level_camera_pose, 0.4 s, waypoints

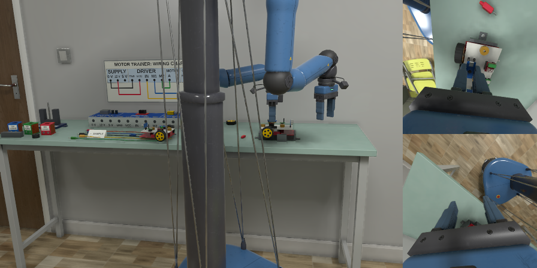R 490 321 1512, 1 100 2, -78 2 -63, 60. L 312 370 1707, 0 100 0, 23 0 97, 18. Base. Camera 1270, -1 24 97, 100 3 0
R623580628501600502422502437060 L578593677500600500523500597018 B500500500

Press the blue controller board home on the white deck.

L579595677500600500523500597000
